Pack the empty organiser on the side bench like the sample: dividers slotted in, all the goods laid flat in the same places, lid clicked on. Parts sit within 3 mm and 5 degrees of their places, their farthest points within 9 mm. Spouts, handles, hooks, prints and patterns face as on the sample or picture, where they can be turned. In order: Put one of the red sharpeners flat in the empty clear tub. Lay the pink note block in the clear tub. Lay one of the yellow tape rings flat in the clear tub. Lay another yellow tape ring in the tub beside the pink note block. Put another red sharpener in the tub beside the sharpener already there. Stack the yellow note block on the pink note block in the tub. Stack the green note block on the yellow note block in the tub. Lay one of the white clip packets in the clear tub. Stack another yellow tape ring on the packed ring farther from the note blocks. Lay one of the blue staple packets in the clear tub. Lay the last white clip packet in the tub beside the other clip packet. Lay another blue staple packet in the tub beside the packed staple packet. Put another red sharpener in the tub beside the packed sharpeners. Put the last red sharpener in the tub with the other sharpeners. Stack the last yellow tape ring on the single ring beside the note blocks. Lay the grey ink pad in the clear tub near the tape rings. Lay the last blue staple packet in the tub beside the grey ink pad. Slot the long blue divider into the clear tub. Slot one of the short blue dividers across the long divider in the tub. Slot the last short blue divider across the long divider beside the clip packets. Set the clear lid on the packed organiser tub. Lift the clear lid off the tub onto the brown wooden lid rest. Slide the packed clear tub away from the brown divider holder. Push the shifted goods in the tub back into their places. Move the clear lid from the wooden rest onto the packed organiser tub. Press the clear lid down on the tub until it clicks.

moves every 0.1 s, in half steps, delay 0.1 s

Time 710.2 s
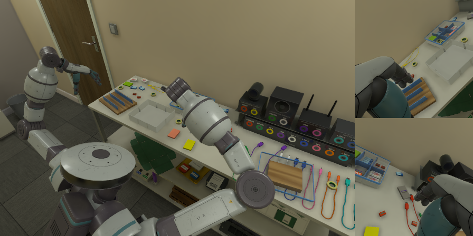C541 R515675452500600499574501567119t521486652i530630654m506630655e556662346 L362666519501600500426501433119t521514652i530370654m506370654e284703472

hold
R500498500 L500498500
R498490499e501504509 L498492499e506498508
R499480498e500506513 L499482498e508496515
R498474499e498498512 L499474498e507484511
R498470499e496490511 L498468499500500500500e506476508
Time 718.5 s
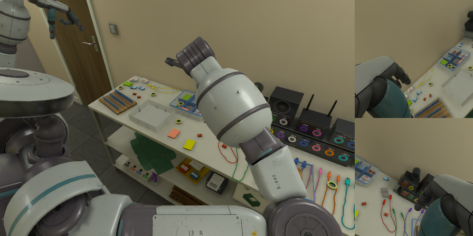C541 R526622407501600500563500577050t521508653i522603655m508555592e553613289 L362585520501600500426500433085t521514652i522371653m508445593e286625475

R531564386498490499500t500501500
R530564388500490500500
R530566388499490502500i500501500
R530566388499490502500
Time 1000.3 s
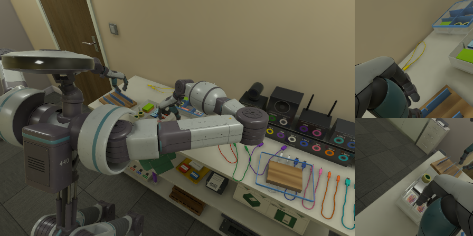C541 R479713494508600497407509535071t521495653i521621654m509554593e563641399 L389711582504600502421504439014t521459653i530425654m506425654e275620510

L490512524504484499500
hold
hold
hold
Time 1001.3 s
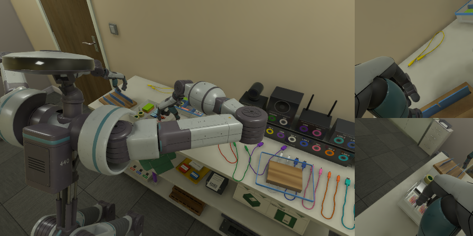C541 R478714494508600496406509533071t521495653i521621654m509554593e563641400 L387715588504600504430506428014t521459653i530425654m506425654e275623510

L500510500500498500500
L501522498
L501530498
L501532498
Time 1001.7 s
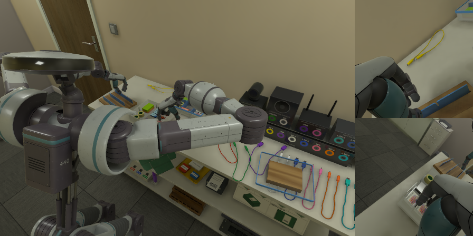C541 R478714494508600496406509533071t521495653i521621654m509554593e563641400 L387718588504600504431505428014t521459653i530425654m506425654e275624511

L500530500
L500524500
L500516500
L502510501
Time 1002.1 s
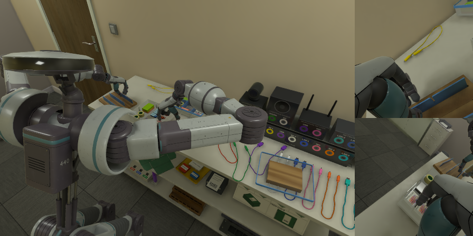C541 R478714494508600496406509533071t521495653i521621654m509554593e563641400 L387723588503600504431505428014t521459653i530425654m506425654e276627512

hold
hold
L498500499
Lt500498500i500502500m500503500
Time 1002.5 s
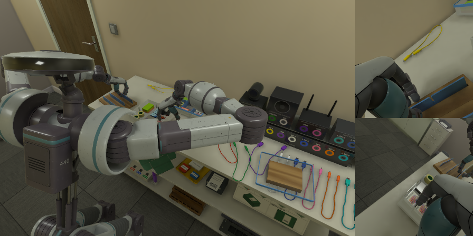C541 R478714494508600496406509533071t521495653i521621654m509554593e563641400 L387724588504600504431505428014t521459653i530425654m506425654e277627512

Lt500497500i500504500m500504500
Lt500497500m500504500
Lt500497500i500504500m500504500
Lt500497500i500504500m500504500
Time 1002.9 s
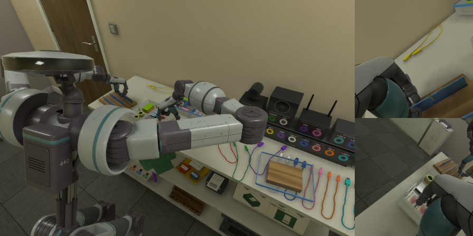C541 R478714494508600496406509533071t521495653i521621654m509554593e563641400 L387724588504600504431505428007t522457653i530429654m506429654e277627512

Lt500497500i500504500m500504500
Lt500497500i500504500m500504500
Lt500497500i500504500m500504500
Li500501499m500500499
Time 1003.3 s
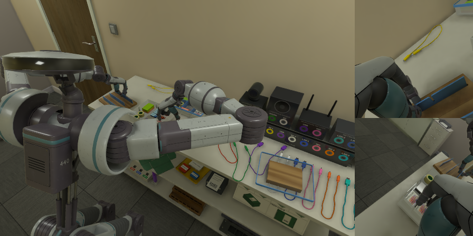C541 R478714494508600496406509533071t521495653i521621654m509554593e563641400 L387724588504600504431505428000t522454653i530433655m506433654e277627512

Lt501490496i500505497m500502498
Lt502482493i500510495m500504497
Lt502481492i499512495m500506497
Lt502483494
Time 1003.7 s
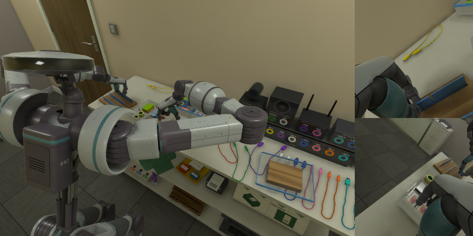C541 R478714494508600496406509533071t521495653i521621654m509554593e563641400 L387724588504600504431505428000t522451652i530434654m506433654e277627512

Lm501506497
hold
hold
L500496500
L500488500
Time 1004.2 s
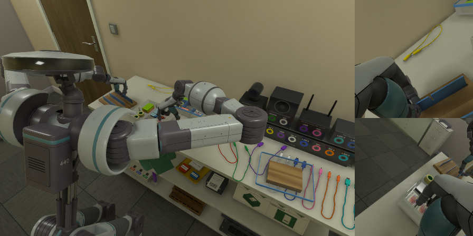C541 R478714494508600496406509533071t521495653i521621654m509554593e563641400 L387724588504600504431505428000t522451652i529434653m506433653e277627512

L498476499
L499464498
L506450494e495476494
L515444486500498500500e497472495
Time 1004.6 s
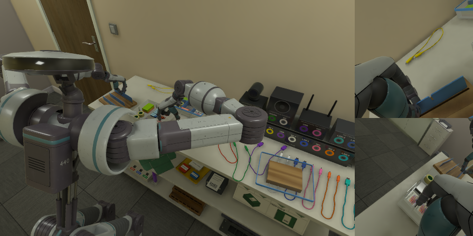C541 R478714494508600496406509533071t521495653i521621654m509554593e563641400 L387718587504600504431506428000t522451652i529434654m506433653e275626511

L529450473
L544464459499496502500
L559480445499494502500
L571490434500494500500e529492521
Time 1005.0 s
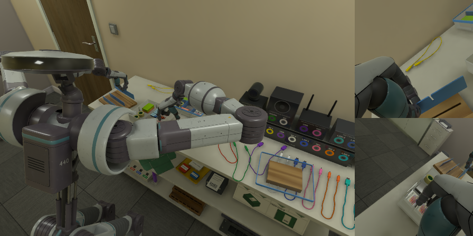C541 R478714494508600496406509533071t521495653i521621654m509554593e563641400 L394709581503600504433505426000t522451652i529434654m506433653e276622511

L574500429500494500500
L577500427500494500500
L577500425500494500500e551498532
L577502425498494499500
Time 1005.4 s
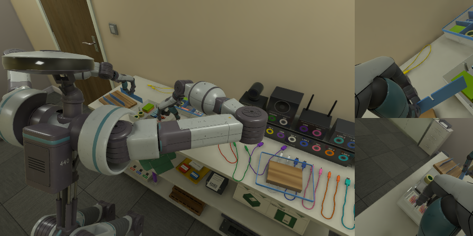C541 R478714494508600496406509533071t521495653i521621654m509554593e563641400 L411708565503600505437506423000t522451652i529434654m506433653e283622516

L577500427498494499500
L577498427500494500500e569502534
L575500427499494502500e577496534
L577500425500494500500e588500533
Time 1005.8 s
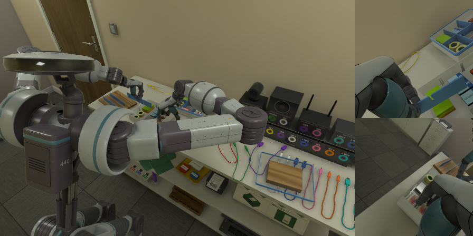C541 R478713494508600496406509533071t521495653i521621654m509554593e563642400 L427708549503600504440505420000t522451652i529434654m506433653e297622523

L577504427500494500500e589504531
L572508430500496500500e590508528
L559510445500496500500e575508521
L540520458e556514515
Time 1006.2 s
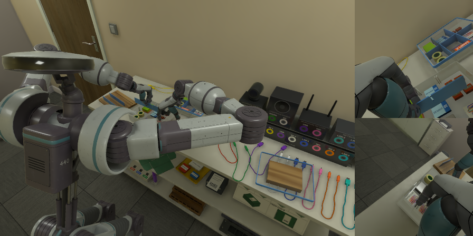C541 R478714494508600496406509533071t521495653i521621654m509554593e563641400 L443709534503600504444505418000t522451652i529434654m506433653e315622530

L521510479
L506508494
hold
hold
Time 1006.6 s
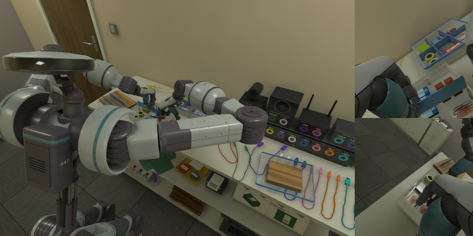C541 R478714494508600496406509533071t521495653i521621654m509554593e563641400 L448711530503600504444505417000t522451652i529434654m506433653e323624532

R502506499 L498502499501500498500
R502512499 L500504500
R502516499 L500504500501502496500
R502518499 L500504500
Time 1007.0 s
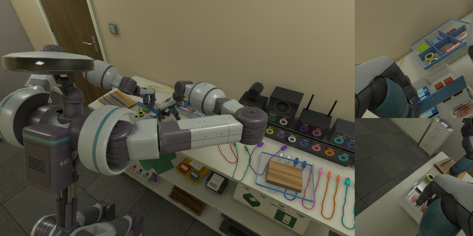C541 R478715494508600496406509533071t521495653i521621654m509554593e563642400 L448712530504600505444506417000t522451652i529434654m506433653e323625532

R500518500 L498502499502502499500
R500516500
R500512500 L500500500500500500500
R502510499
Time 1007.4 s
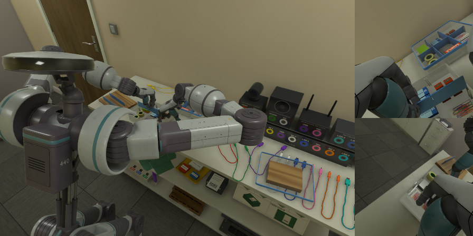C541 R478719494508600496406509533071t521495653i521621654m509554593e563643400 L447712530505600506443508418000t522451652i529434654m506433653e322626532

R502508499
R502508499501500498500
hold
R500508500
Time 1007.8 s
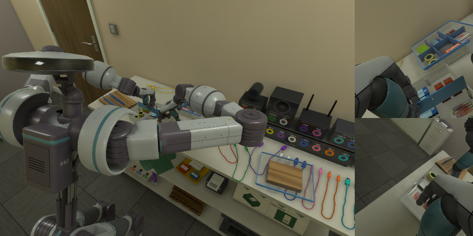C541 R479719494507600497406508533072t521495653i521621654m509554593e563644399 L447712530505600506443507418000t522451652i529434654m506433653e322626532

Ri501499501
hold
Ri501499501
L500502500
L500504500
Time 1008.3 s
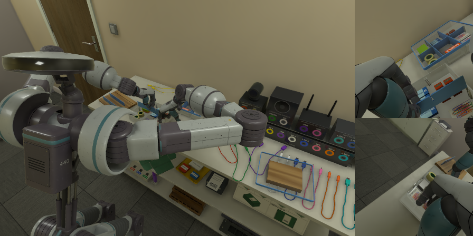C541 R478719494507600498406507533071t521495653i521621655m509554593e563644399 L447712530505600506443507418000t522451652i529434654m506433653e322626532

L500506500
L501510502
L501514502
L500514500
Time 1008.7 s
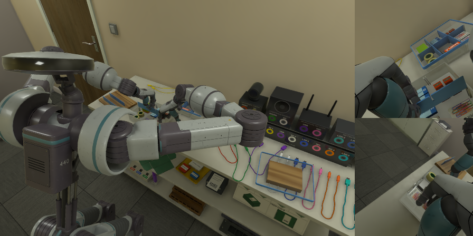C541 R478719494507600498406507533071t521495653i521620655m509554593e563644399 L447714530505600506443507418000t522451652i529434654m506434653e322627532

L500512500t501483494
Ri501500500 L499514502
R502508501 L499514504
L497512503
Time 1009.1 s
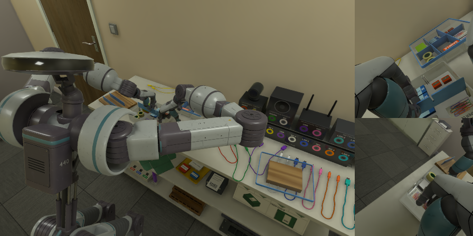C541 R478719493507600498406507533071t521495653i521621655m509554593e563644399 L448716530505600506443508418000t522451652i529434654m506434653e323628532

Ri501499500
hold
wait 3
L497506503
L497508503
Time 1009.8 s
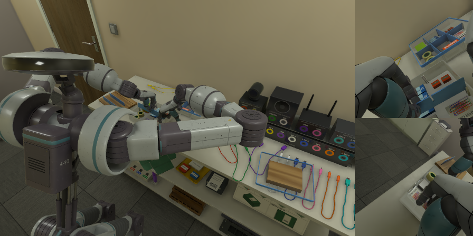C541 R479719494507600498406507533072t521495653i521621654m509554593e563644399 L448717530505600506443508418000t522451652i529434654m506434653e323629532

L497512503e500500500
L497514503
Ri501498501 L499516504
L497518503
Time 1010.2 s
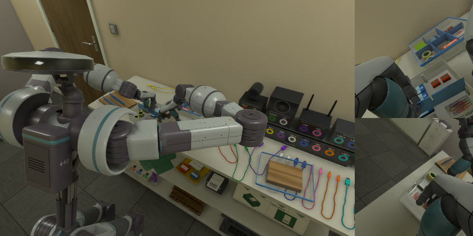C541 R479719494507600498406507533072t521495653i521621654m509554593e563644399 L448718530505600506443508418000t522451652i529434654m506434653e323629532

L497518503
Ri501498500 L497516503
L497516503
L497516503
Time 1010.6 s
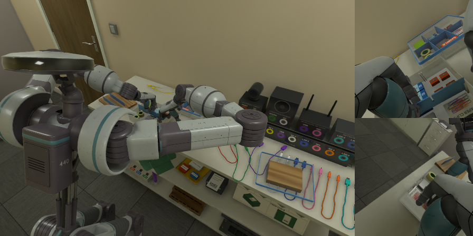C541 R479719494507600498406507533071t521495653i522621655m509554593e563644399 L448720530505600506443508418000t522451652i529434654m506434653e323631532

L497518503
L499518504
L499518504
L498518501
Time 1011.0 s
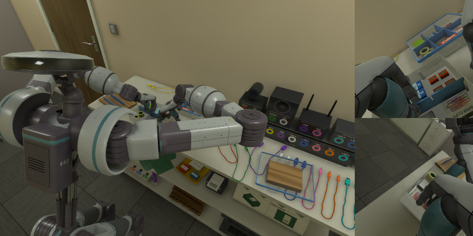C541 R478719494507600498406507533071t521495653i522621654m509554593e563644399 L448723530505600506443508418000t522451652i529434654m506434653e324633532

L498518501e502504501
L497516503
Ri500498501 L499512502
L499512502
